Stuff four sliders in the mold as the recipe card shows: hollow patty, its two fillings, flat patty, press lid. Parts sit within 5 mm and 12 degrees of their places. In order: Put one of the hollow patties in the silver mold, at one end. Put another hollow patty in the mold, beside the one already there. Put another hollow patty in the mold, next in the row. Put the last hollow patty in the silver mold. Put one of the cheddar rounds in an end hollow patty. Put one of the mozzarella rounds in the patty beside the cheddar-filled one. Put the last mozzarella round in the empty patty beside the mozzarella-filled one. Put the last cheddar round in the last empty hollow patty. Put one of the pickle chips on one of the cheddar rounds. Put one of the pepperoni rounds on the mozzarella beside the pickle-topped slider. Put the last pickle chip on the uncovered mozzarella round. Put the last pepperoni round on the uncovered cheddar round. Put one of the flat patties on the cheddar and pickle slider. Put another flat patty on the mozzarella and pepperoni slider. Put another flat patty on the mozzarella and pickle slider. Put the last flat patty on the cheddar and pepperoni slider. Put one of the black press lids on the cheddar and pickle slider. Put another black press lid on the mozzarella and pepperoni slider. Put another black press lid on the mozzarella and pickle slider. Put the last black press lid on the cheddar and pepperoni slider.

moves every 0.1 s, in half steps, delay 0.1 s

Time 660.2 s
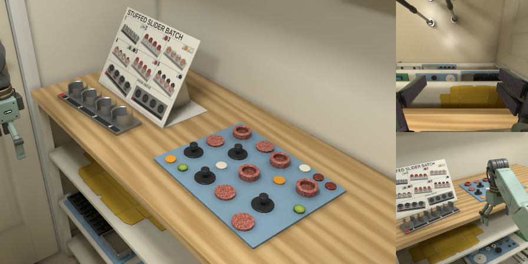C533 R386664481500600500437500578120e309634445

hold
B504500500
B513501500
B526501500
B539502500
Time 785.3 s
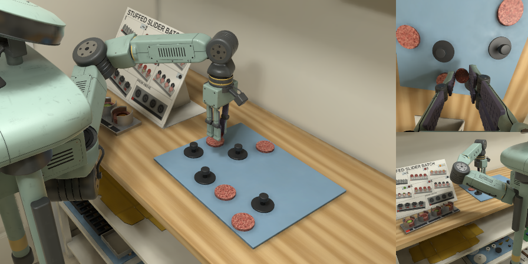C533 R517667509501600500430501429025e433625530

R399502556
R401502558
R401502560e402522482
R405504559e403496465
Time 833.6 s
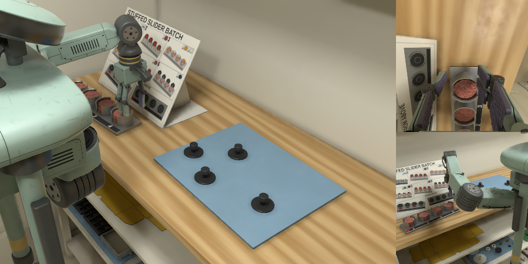C533 R457670545500600500430500429053e376631510

R589504439e554470527
R589504439
R589504437
R589502437e575504545
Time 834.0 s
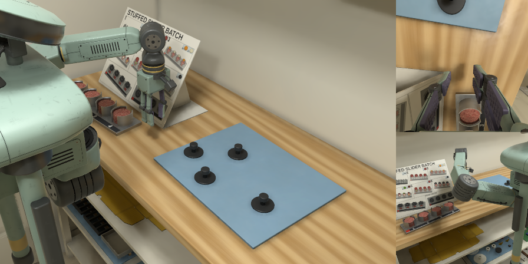C533 R475671532499600501430500429042e387625516

R587502439e579510545
R589510439
R583516441e584500531
R561516455e566522531
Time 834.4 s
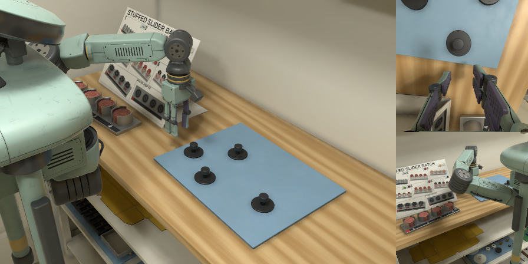C533 R493672519499600500430500429042e404624524

R538514473e542526523
R518508490
hold
R500500500
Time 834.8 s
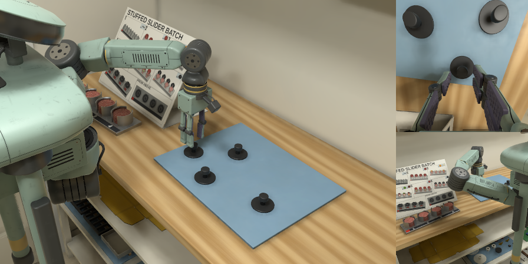C533 R502675512499600500430500429042e415627528

hold
R500502500
R500514500
R500526500
R500530500
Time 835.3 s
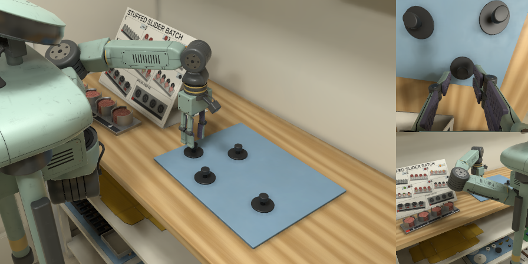C533 R502676512500600500430500429042e414627528

R500524500
R500514500
R500508500
hold
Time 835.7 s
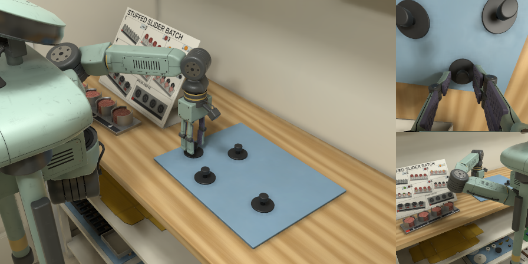C533 R502681512500600500430500429042e414629529

hold
R500500500500500500477
hold
hold
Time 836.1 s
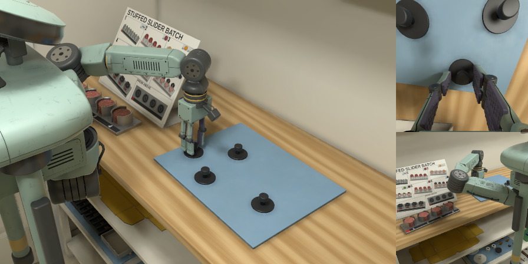C533 R502681512500600500430500429040e414630529

hold
hold
hold
hold
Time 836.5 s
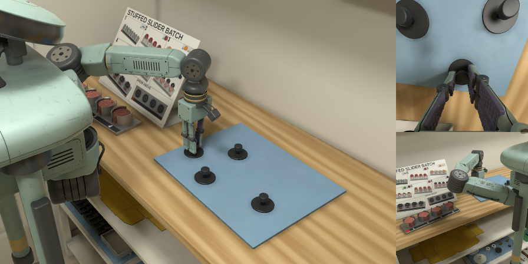C533 R502681512500600500430500429022e414630529

R500500500500500500494
hold
hold
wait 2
R500482498
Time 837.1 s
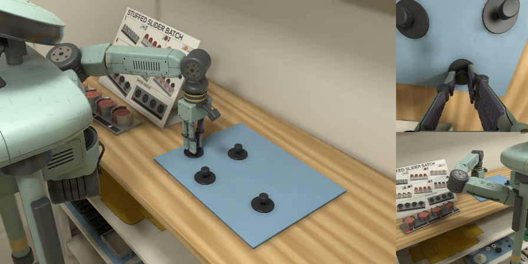C533 R502681512500600500430500429022e414630529

R498462500
R486434510
R470420524
R447436545
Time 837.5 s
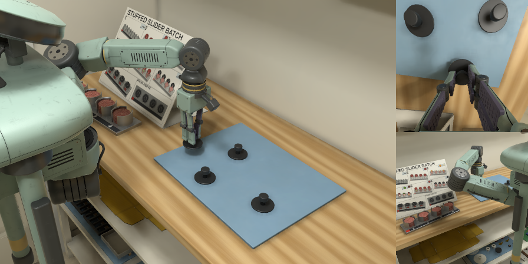C533 R501672514500600500430500429022e413627528

R429466561500500500500
R415488571
R413498571
R415500571e427506467
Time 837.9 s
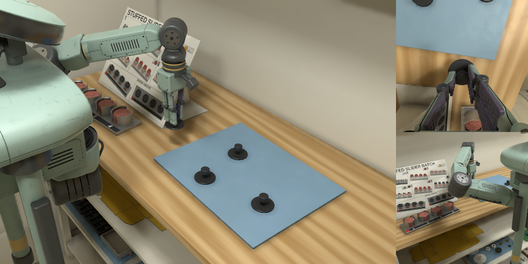C533 R486665526501600500430500429022e401628524

R413502573e429490457
R413500571e437498461
R413500571e446512469
R413500571e451496463
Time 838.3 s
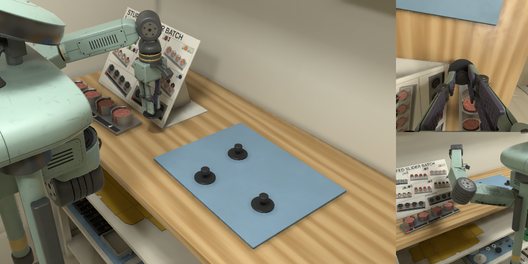C533 R468665541501600500430500429022e386630517

R415500571e457490463
R413500571e466502473
R413500573e472514482
R415500571e478510484
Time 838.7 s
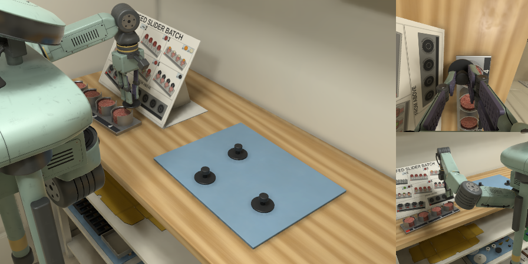C533 R450665556501600500430500429022e377630511

R415500569e484486478
R413500569e490484482
R413498571e494496492
R415500573e500506502
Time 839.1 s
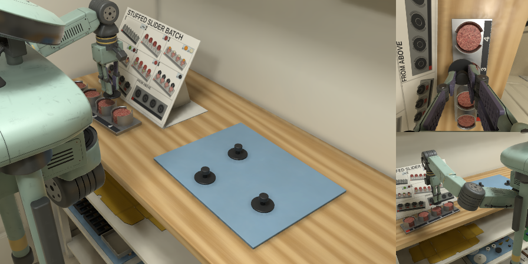C533 R432665570501600499430500429022e374630507

R415500573
R417502571
R415502571
R417506571
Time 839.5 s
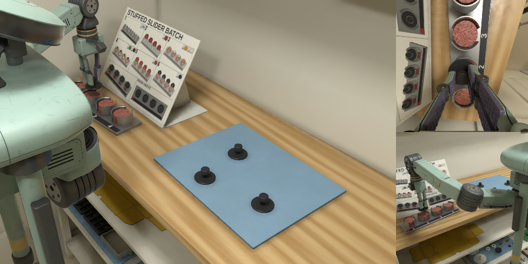C533 R414665585501600499430500429022e374631509

R421510569
R439514553
R464514533
R486510516
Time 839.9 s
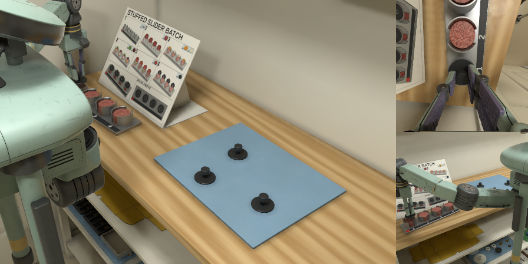C533 R400667597501600499430500429022e379633513

hold
R502500502
hold
hold
R502506500
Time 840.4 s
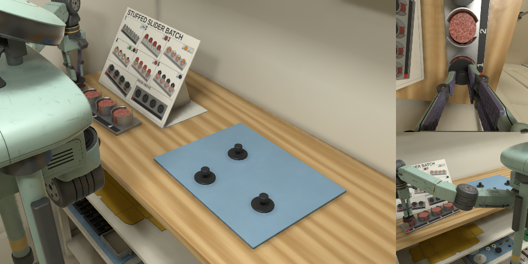C533 R399668599500600500430500429022e380634514

R502514500
R500520500
R500518498
R500514498
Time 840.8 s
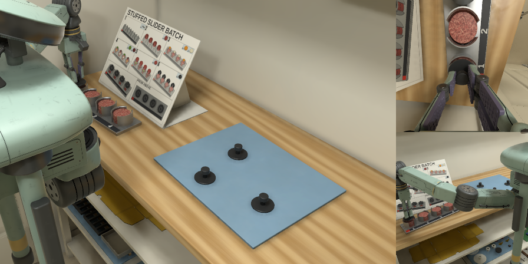C533 R399670599500600500430500429022e379635514

R500510500
hold
R500504500500500500520
hold
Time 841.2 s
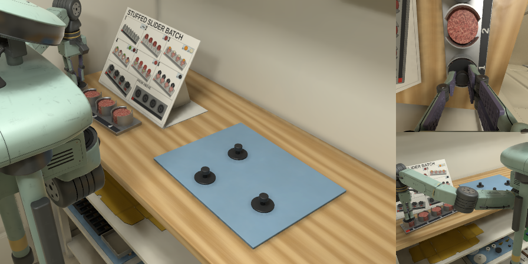C533 R399673598500600500430500429022e378636514

hold
hold
hold
hold
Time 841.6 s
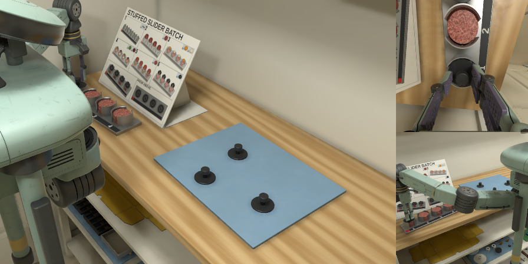C533 R399673598500600500430500429040e378636514

hold
hold
R500482500
R506464494
R530454472
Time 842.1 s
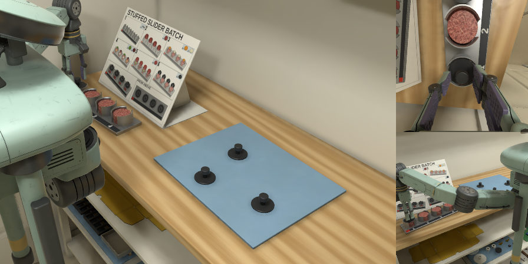C533 R399671598500600500430500429042e378635514

R553460445
R571474427
R577492421
R581502417
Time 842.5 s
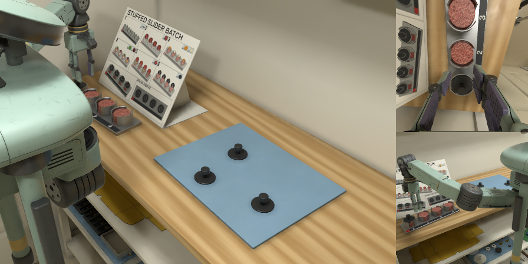C533 R410664587500600501430500429042e375631509

R579502417
R579500417
R581502417
R581502419
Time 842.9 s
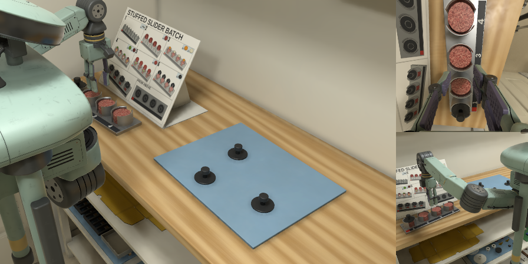C533 R426664570500600501430501429042e371630504

R581502417
R579500417e506480496
R581502417
R581502417
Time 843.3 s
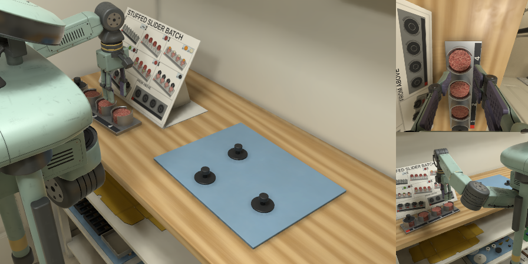C533 R443664553500600501430500429042e371627503

R581502417e522496520
R583500417e528506532
R583502417e537498533
R581502417e543504541
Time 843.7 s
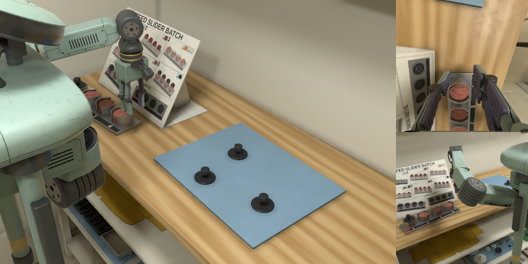C533 R459664536500600501430500429042e375625506

R579500419e551506545
R579502419e559498543
R583502417e571500549
R581502417e577494545
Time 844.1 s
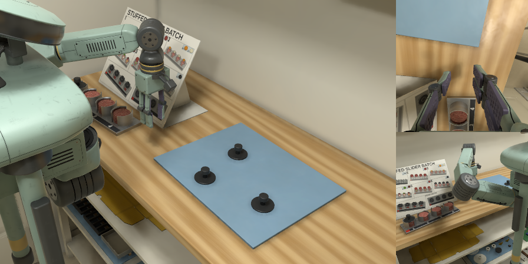C533 R475665519500600501430500429042e386624514

R579502419
R581500417e590480531
R579500417e599492532
R581502417e611502534
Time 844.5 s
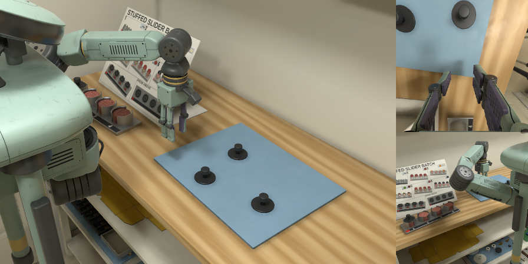C533 R491665502500600501430500429042e403621522

R579506421e612502528
R573524427e610518526
R561542437e596530523
R539548461e562532517
